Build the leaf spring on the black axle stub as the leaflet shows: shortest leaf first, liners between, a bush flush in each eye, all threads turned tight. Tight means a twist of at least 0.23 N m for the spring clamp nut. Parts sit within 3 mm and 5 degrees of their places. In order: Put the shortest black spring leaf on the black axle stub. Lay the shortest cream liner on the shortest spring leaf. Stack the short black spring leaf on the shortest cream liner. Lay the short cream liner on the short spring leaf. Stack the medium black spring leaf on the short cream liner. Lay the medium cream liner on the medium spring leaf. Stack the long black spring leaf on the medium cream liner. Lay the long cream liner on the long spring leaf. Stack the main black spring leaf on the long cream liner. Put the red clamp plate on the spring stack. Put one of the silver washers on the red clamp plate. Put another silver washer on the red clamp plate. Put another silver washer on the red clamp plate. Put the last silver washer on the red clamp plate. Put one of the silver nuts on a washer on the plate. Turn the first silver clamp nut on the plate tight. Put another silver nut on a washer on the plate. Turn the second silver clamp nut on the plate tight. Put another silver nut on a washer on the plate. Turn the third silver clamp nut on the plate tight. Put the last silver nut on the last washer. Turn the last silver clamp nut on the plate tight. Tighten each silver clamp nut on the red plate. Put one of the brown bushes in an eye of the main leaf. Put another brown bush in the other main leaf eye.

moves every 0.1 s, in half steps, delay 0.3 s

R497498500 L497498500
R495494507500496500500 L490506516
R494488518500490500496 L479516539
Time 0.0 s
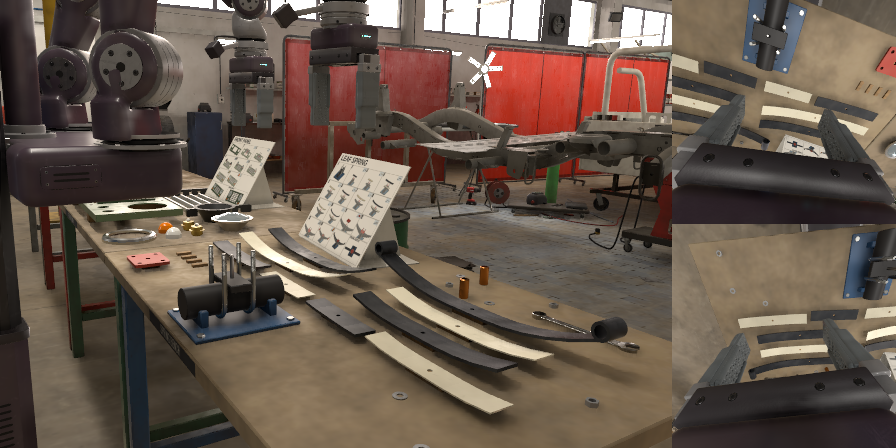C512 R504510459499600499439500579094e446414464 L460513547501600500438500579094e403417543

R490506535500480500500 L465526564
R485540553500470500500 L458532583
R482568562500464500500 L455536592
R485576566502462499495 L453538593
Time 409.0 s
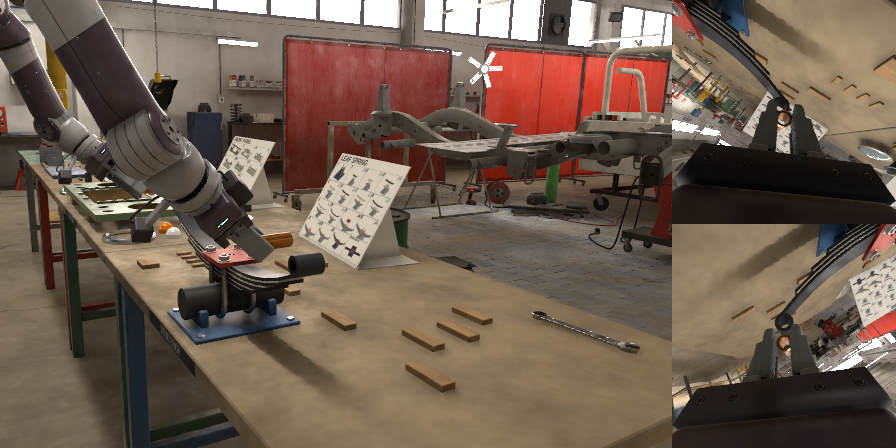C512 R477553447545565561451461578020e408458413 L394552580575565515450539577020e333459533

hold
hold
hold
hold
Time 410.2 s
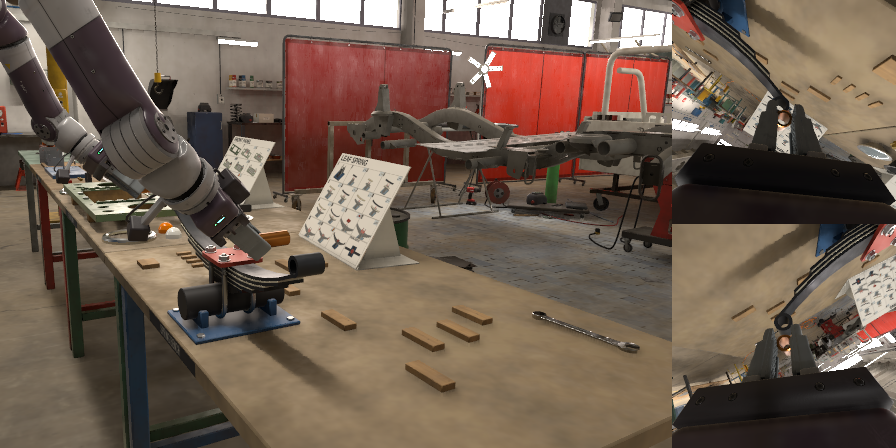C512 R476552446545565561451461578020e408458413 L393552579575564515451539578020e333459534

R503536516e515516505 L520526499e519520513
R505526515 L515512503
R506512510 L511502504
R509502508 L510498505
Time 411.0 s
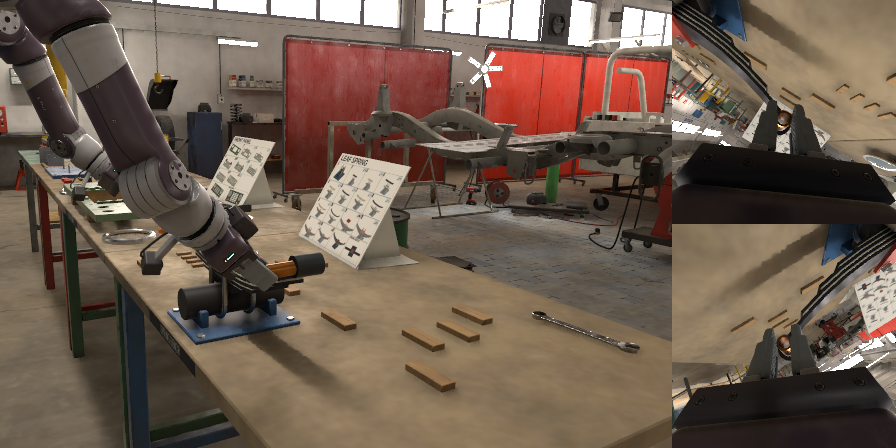C512 R477565452545565561451461578020e415467416 L401561580575564514451539578020e339466538

R520500511 L520496511
R518500511 L518498511
R512500508 L511498507
hold
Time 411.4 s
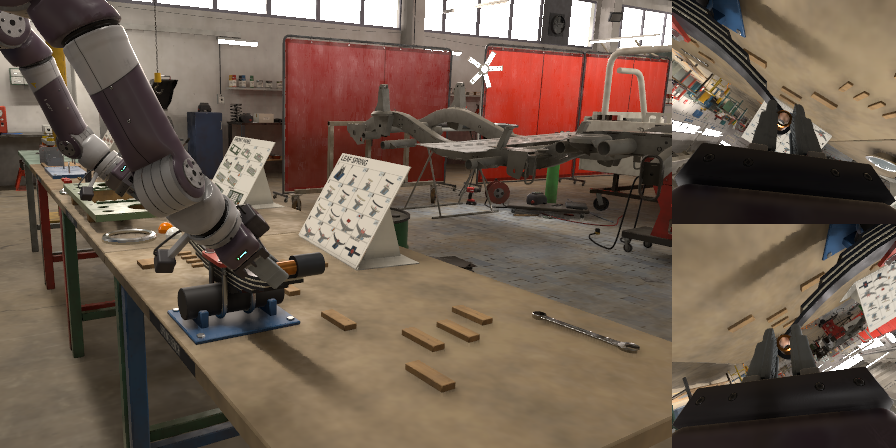C512 R482564455546565561451461578020e418469418 L405561582575564514451540578020e342468540

hold
hold
R500502500500502500510 L500498500501500502510
R500502500500502500509 L500498500501500502509
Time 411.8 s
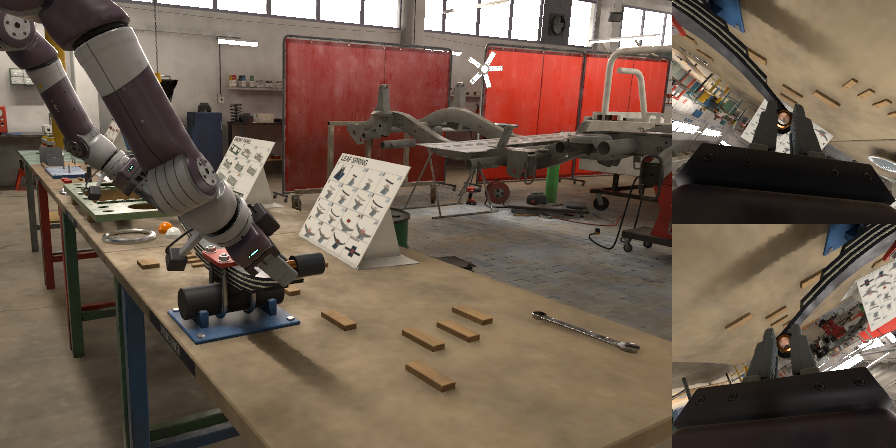C512 R484564456546565560451461578020e419469418 L407561583575564514451539578020e343468540

L499498498500500500500
R499498498
R493496495 L493498495
R484496490 L484498490
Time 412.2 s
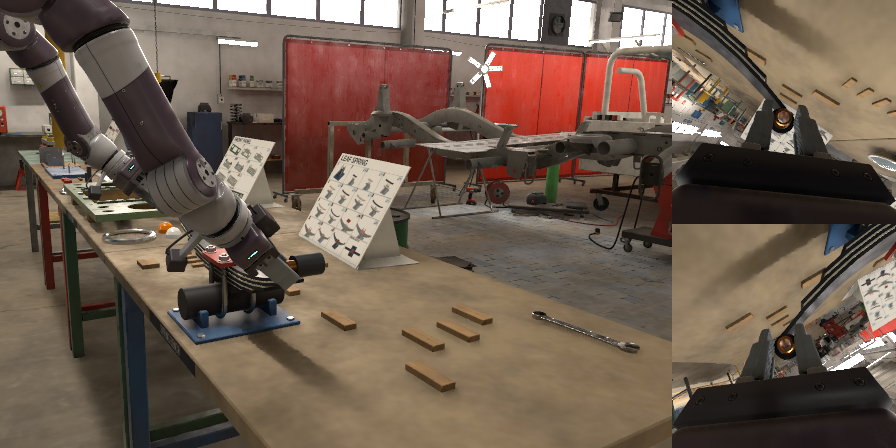C512 R484565456546565560452461579029e419469419 L407561584575565515451539578029e343468540

R477498485 L476498484
R474498482 L473498484
R478498487 L480498486
hold
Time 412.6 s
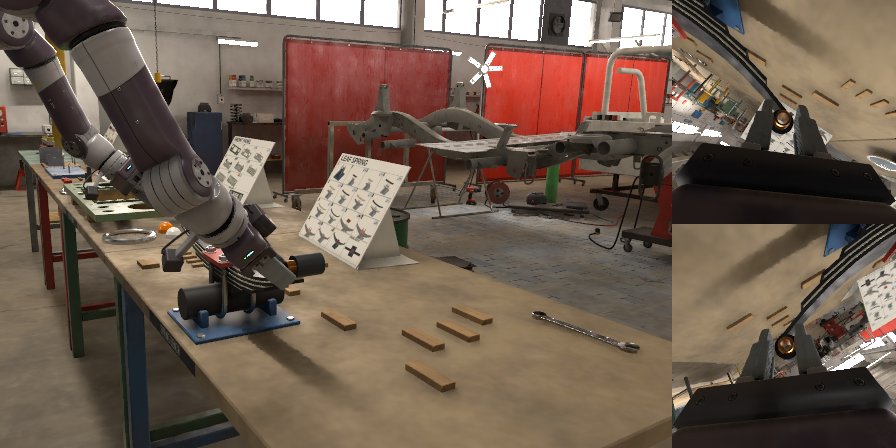C512 R482565455546565560452461579029e418469418 L405561582575565515451539578029e342468539

L497500497
hold
R499500498500500500485 L497498500500500500485
R497498497
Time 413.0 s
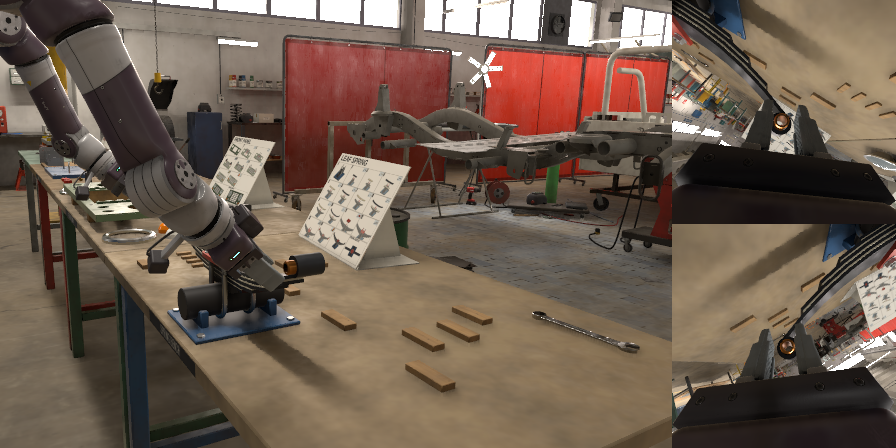C512 R479565453546565560452461579029e416468417 L402561580575565515451539578029e340467538

hold
L499498498
hold
hold
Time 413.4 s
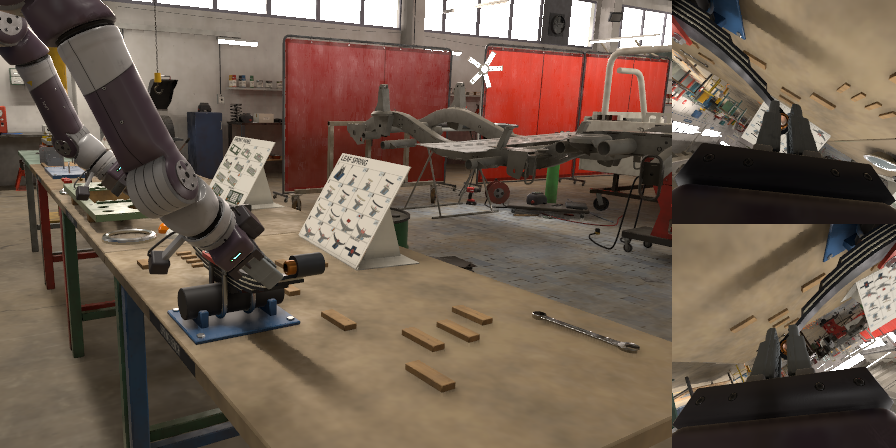C512 R479565453546565560452461579014e416468417 L402561580575565515451539578014e340467538

R505498503 L507498505
R512498508 L513498510
R518498511 L516500510
R518498511 L516498510
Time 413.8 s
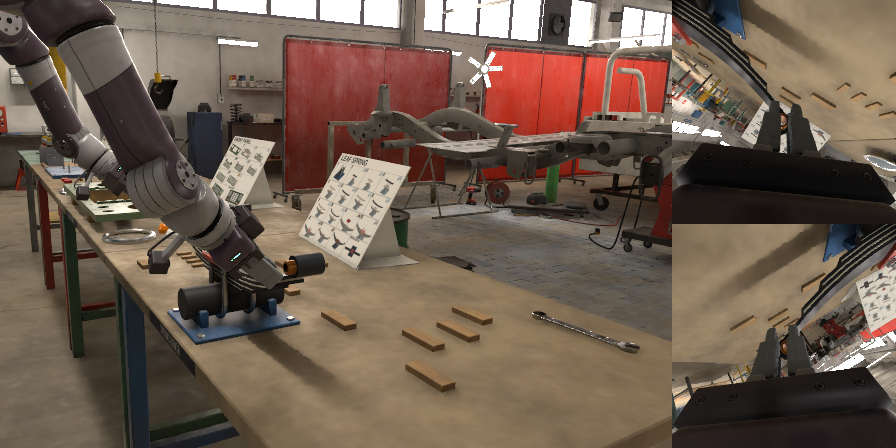C512 R480565454546565560452461579014e416468417 L403561581575565515451539578014e340467538

R512498508 L512498508
R510496505500500500500 L508496506
R505496503 L507498505
R505498503 L505498503
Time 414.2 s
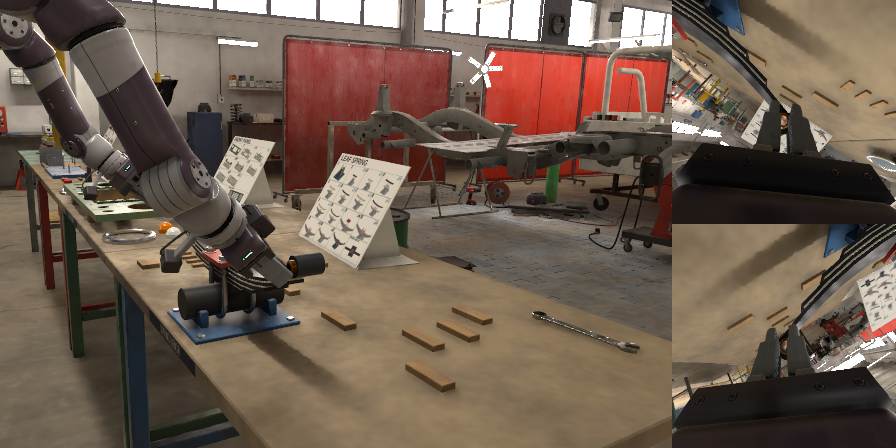C512 R483565456546565560452461579014e418469418 L406561583575565514451539578014e342468539

hold
L500498500
hold
hold
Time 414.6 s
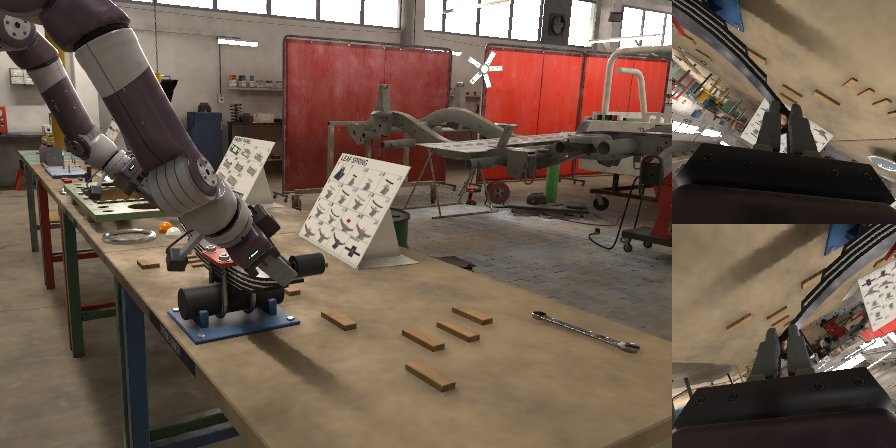C512 R484565456546566560452461579014e419469419 L408561584575565515451539578014e343468540

hold
hold
L500498500
L501498502
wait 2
R485496492 L485498492
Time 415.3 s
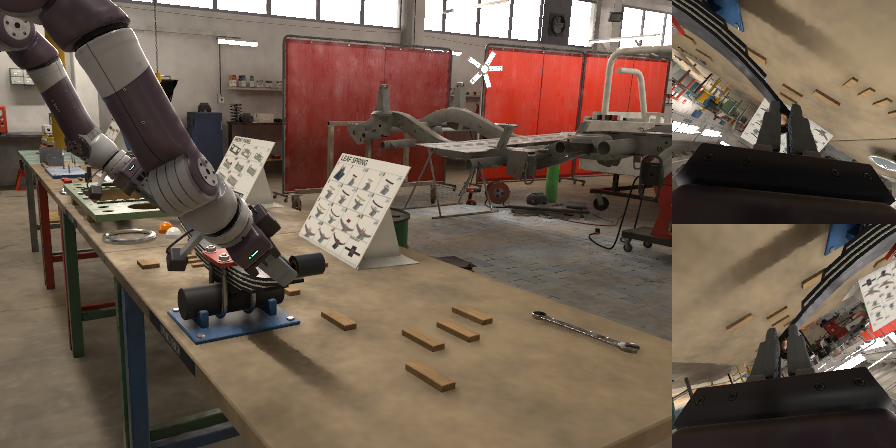C512 R484565456546566560452461579014e419469419 L408561584575565514451539578014e343469540

R468494478500500500525 L465496480500500500524
R449478459 L441480471
R442458444500498500540 L427460470500500500540
R441442435500498500535 L417444474500500500536
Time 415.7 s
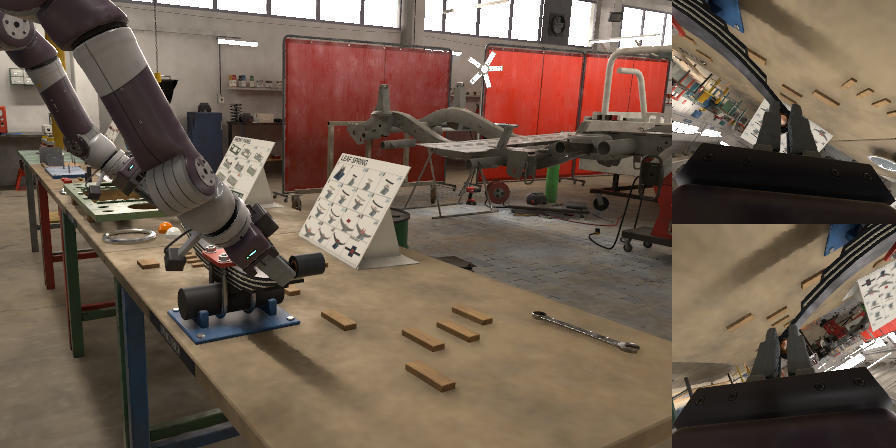C512 R483565456546566560452461579014e418469418 L406561583575565514451539578015e342468540

R446438433500500500535 L418436478500500500527
R456446448 L432442485
R466458461 L448456489
R482476479 L472476495
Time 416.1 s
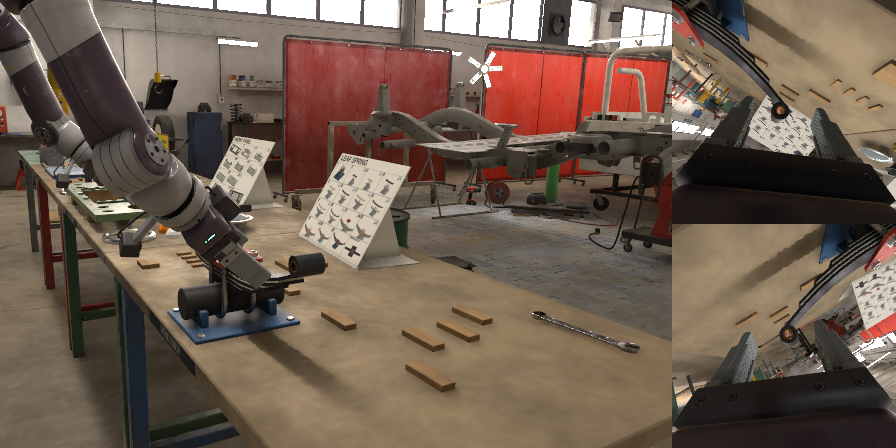C512 R470554442546565560452462579094e407457411 L389551577575565515451539578094e331457533

L490490498
hold
hold
R499498498
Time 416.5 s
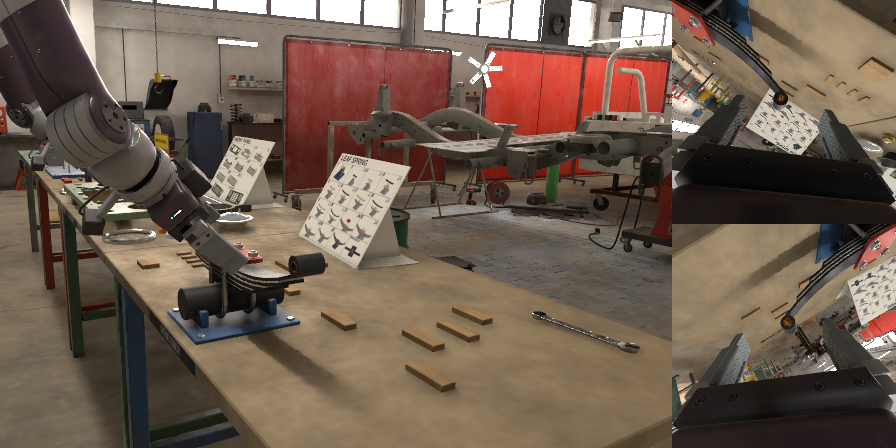C512 R466548437546566560452461579094e402452409 L382545576575565515451539578094e327451529

hold
R496498498
R496498498
hold
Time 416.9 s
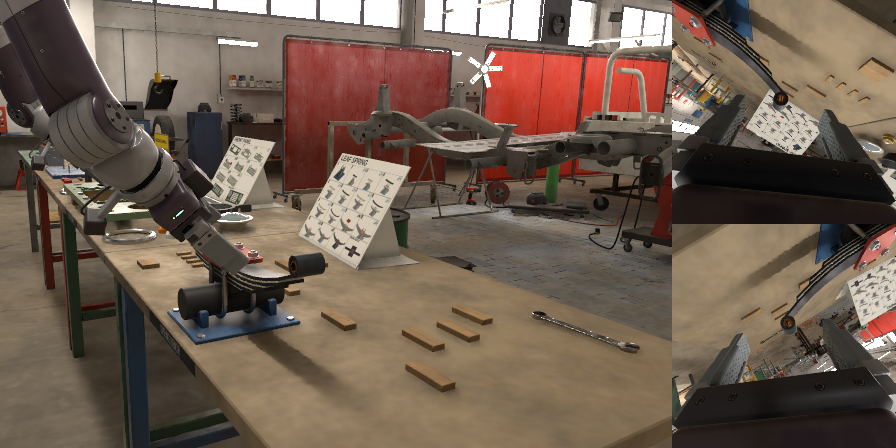C512 R466548437546566560452461579094e402452409 L382545576575565515451539578094e327451529

hold
hold
hold
hold
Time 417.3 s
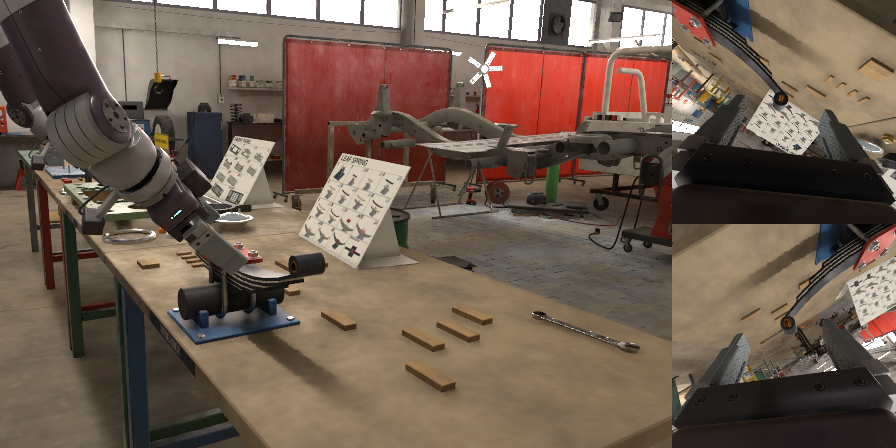C512 R466548437546566560452461579094e402452409 L382545576575565515451539578094e327451529

hold
hold
hold
hold
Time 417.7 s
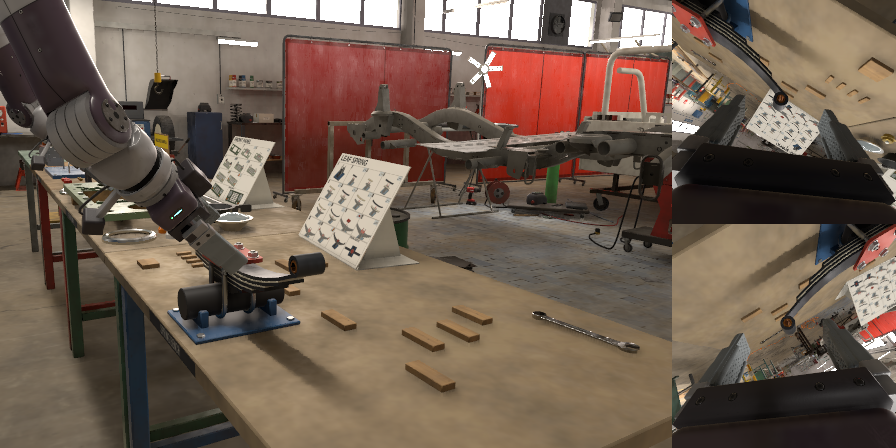C512 R466548437546566560452461579094e402452409 L382545576575565515451539578094e327451529

hold
hold
hold
hold
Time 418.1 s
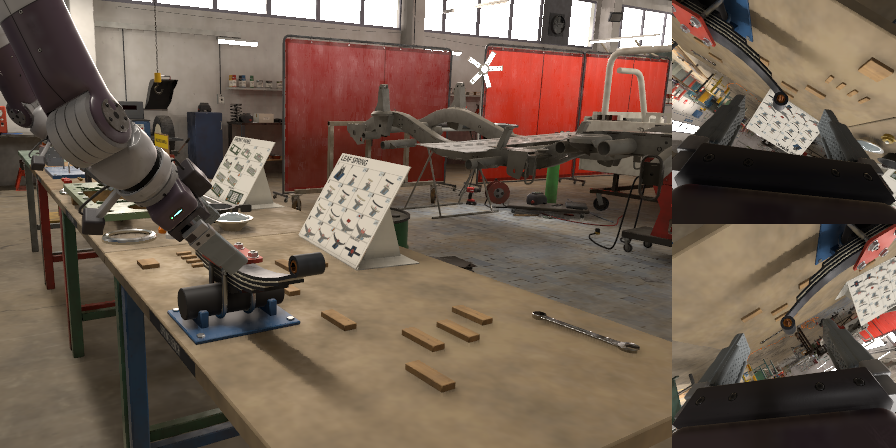C512 R466548437546566560452461579094e402452409 L382545576575565515451539578094e327451529

done
